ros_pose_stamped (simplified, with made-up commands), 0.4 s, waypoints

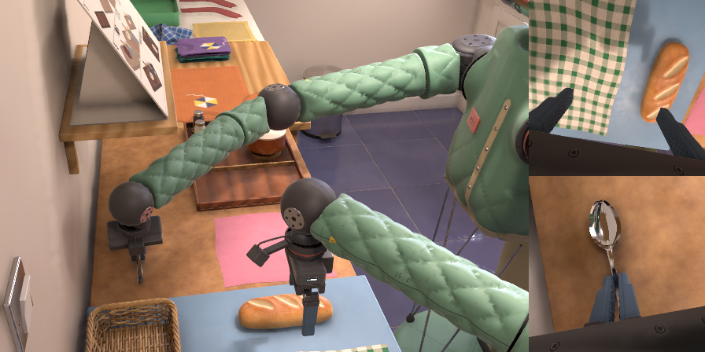R 972 99 18, 3 -35 -93, -100 -9 0, 7. L 667 429 162, 0 0 -100, 0 -100 0, 110. Base. Camera 850 1158 915, -13 -83 -55, -99 14 2
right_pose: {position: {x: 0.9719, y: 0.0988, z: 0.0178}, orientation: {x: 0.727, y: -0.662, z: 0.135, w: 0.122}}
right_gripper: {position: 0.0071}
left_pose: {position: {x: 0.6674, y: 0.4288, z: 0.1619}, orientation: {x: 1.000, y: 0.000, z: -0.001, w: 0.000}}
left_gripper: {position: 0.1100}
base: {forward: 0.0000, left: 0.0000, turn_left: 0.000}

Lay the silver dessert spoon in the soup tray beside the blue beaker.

right_pose: {position: {x: 0.9699, y: 0.0970, z: 0.0243}, orientation: {x: 0.727, y: -0.662, z: 0.134, w: 0.122}}
right_gripper: {position: 0.0002}
left_pose: {position: {x: 0.6675, y: 0.4292, z: 0.1617}, orientation: {x: 1.000, y: 0.000, z: -0.002, w: 0.001}}
